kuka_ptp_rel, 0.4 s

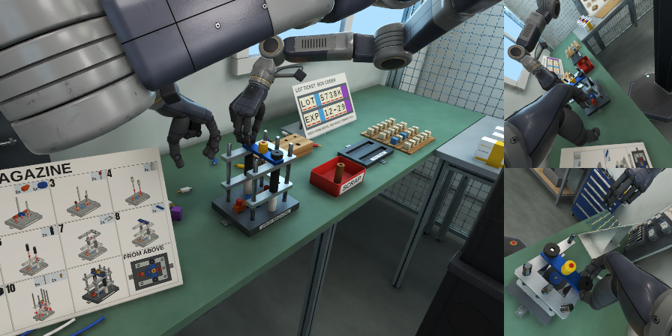R joints 18 53 -75 58 87 -69 -76, 485 -1 201, 0 -1 -100, -25 97 0, 23, tips 14 28 124, 24 66 125, 6 65 125, -10 40 60, -21 40 54. L joints 79 73 -105 98 108 -67 -79, 368 248 281, 0 0 -100, 1 100 0, 50, tips 16 -15 124, 23 -79 125, 6 -79 125, -10 -40 66, -22 -39 60. Torso joints 808. Base. Camera -126 557 608, 62 -59 -52, -66 -75 5

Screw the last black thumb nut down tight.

R: PTP_REL {A1 12.31, A2 -9.31, A3 -6.83, A4 20.34, A5 -32.53, A6 14.94, A7 54.21}
R: GRIP(9.8)
R: SET_thumb({thumb_x 0.1, thumb_y -10.4, thumb_z 3.0})
R: SET_index({index_x 0.3, index_y 4.7, index_z 0.8})
R: SET_middle({middle_x 0.1, middle_y 4.5, middle_z 1.3})
R: SET_ring({ring_x -0.4, ring_y 1.7, ring_z -2.2})
R: SET_little({little_x -0.3, little_y 0.9, little_z -1.3})
L: PTP_REL {A1 -0.02, A2 -0.02, A3 -0.01, A4 -0.08, A5 0.01, A6 -0.01, A7 -0.06}
L: GRIP(49.7)
